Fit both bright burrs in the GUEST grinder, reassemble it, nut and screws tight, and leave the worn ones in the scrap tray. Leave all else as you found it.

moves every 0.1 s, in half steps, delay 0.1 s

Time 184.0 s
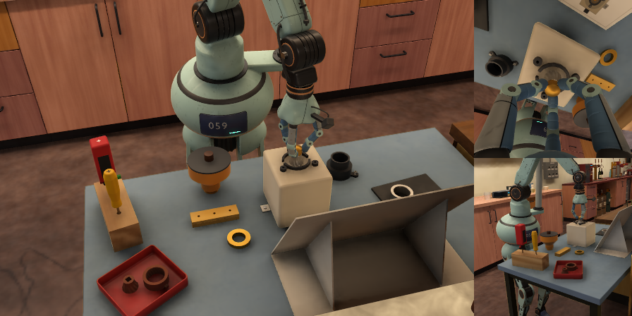C536 R533669493500600500400500506019t500482646i515508646m485509646e500547550

R502498501500606500500
R502498501500594500500
R502498501500576500500
R502498501500544500500
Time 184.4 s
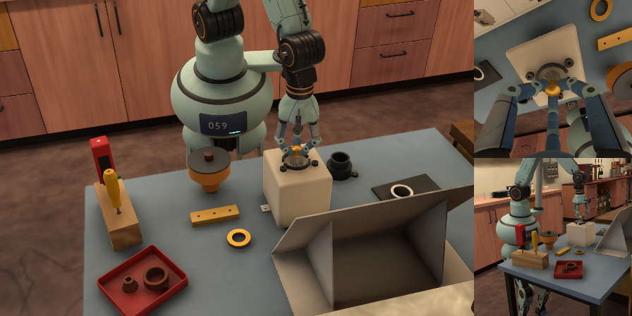C536 R533669493500600500428500569019t500482646i515508646m485509646e500547550

hold
hold
hold
Rt500506497i492496496m508495496
R502498501500492500500t500499500i499500500m501500500
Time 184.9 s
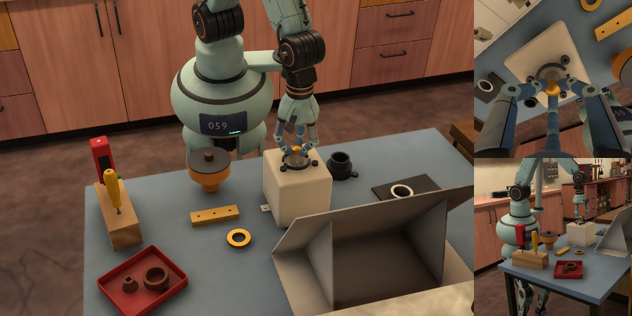C536 R533669493500600500433500574019t500482646i515508646m484509646e500547550

R502498501500466500500t500498500i502501500m498501500
R500498500500438500500t500496500i503502500m496502500
R500500500500416500500i503501500
R500500500500406500500t500497500
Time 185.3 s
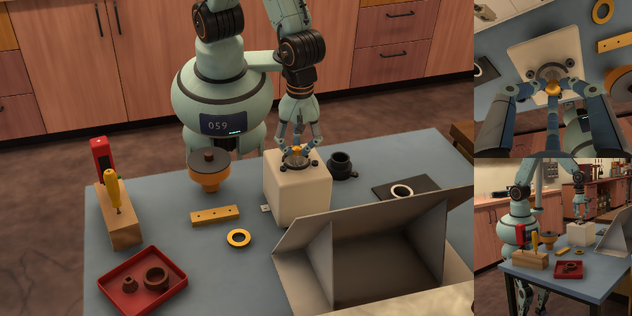C536 R533668494500600500409500541027t500478646i518510647m481510646e500547550

R500500500500398500500t500499500i503501500m498501500
R500500500500398500500t500499500i502502500m499501500
R500500500500398500500
R500500500500398500500t500499501i501501500
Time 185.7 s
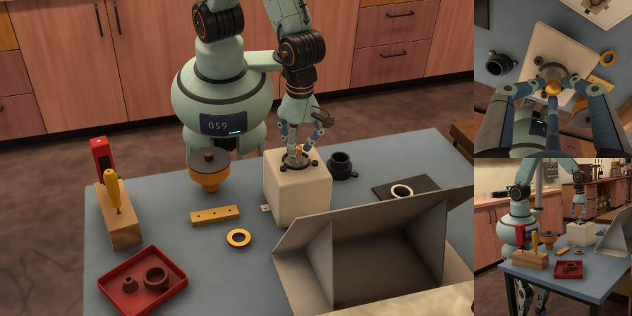C536 R533668494500600500406500466031t500477646i520512647m480511646e500547550

R500500500500398500500m499501501
R500500500500398500500m499501500
R500500500500398500500
R500500500502398501500
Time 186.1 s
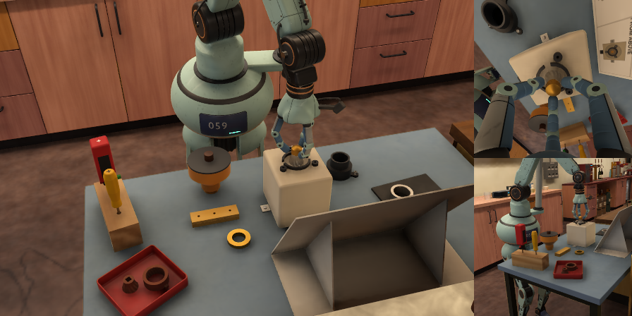C536 R533668494500600500457500410032t500476647i521512647m479512646e500547550

R500500500502398501500
R500500500500398500500
R500500500500398500500
R500500500500398500500
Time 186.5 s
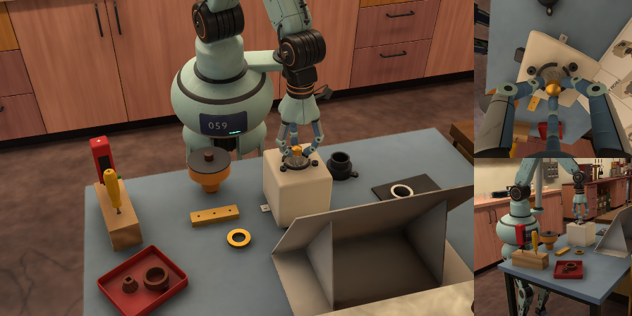C536 R533668494500600500532500405033t500476647i521512647m479512646e500547550

R500500500500398500500
R500500500500398500500
R500500500500398500500
R500500500500396500500
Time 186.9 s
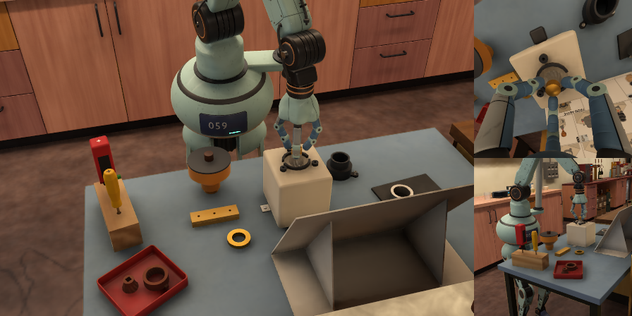C536 R533668494500600500589500455033t500476647i521512647m479512646e500547550

R500500500502396501500
R500500500502398501500
R500502500500400500500
R500502500500398500500
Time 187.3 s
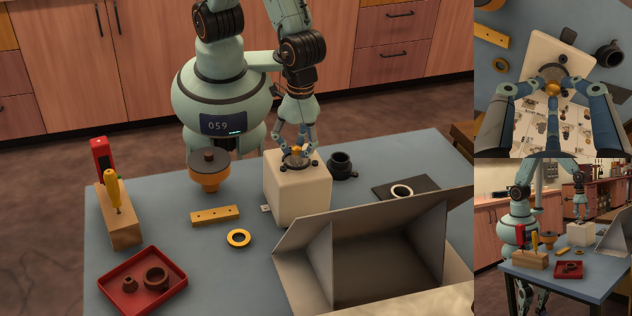C536 R533669494500600500595500531033t500476647i521512647m479512646e500547550

R500500500500398500500
R500500500500396500500
R500500500500398500500
R500500500500400500500
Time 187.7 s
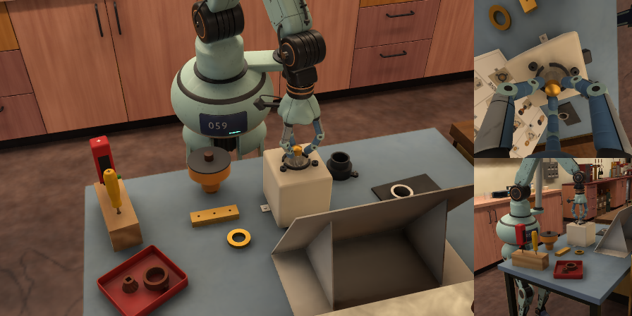C536 R533669494500600500547500588033t500476647i521512647m479512646e500547550

R500500500500412500500
R500500500500428500500
R500500500500456500500
hold
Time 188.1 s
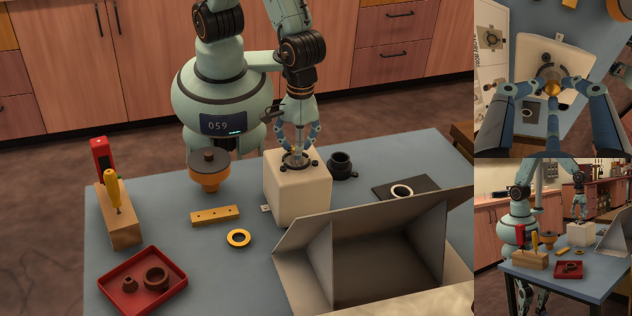C536 R533669494500600500496500600033t500476647i521512647m479512646e500547550

hold
hold
Rt500506500i496497500m504498500
R500500500500502500500
R500500500500504500500t500506500i495497500
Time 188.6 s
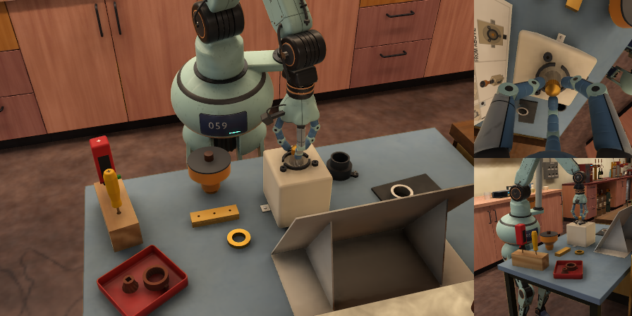C536 R533669494500600500496500600026t500480647i519510647m481511646e500547550

R500500500500504500500t500506500i495498500m504498500
R500500500500504500500t500501499i495498500m504498500
R500500500500508500500i499500499m504498500
R499500502500532500500t500506497i494496497m504497498
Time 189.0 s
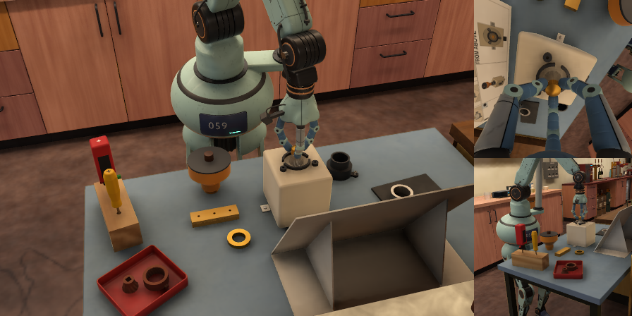C536 R533669493500600500500500600022t500481647i516509648m484510647e500547550

R500500500500558500500t500515494i485492492m512492493
R500500500500580500500t500521491i478488487m519488488
R500500500500594500500t500516493i482490490m516490491
R502498501500598500500t500516492i481489489m516489490
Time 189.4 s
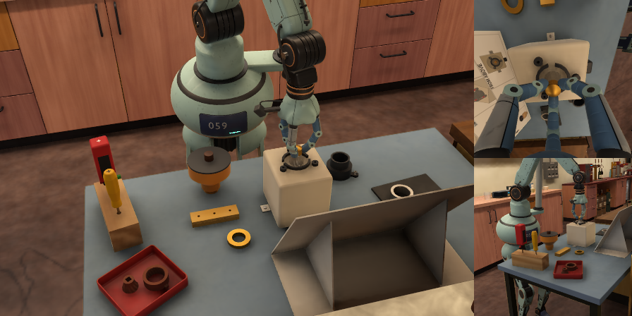C536 R533669493500600500554500584019t500483647i515509647m485510646e500547549

R502498501500600500500t500518491i479487487m519488488
R502498501500602500500t500520490i477486485m521487486
R500498500500600500500t500520489i476486484m522486485
R500498500500600500500
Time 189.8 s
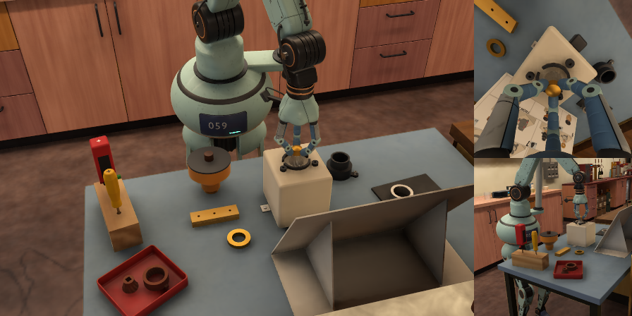C536 R533669494500600500597500524018t500483647i515509646m485510646e500547549

R502498501498602499500
R500498500498602499500
R500498500500600500500
R500498500500600500500
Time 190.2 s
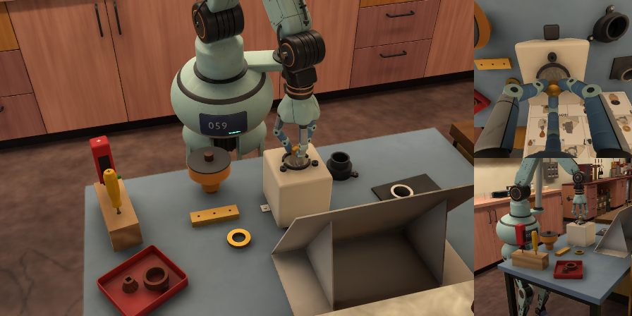C536 R533669494500600500587500450018t500484647i515509646m485510646e500547550

R500498500500600500500
R500498500500602500500
R500498500500602500500
R500498500498600499500
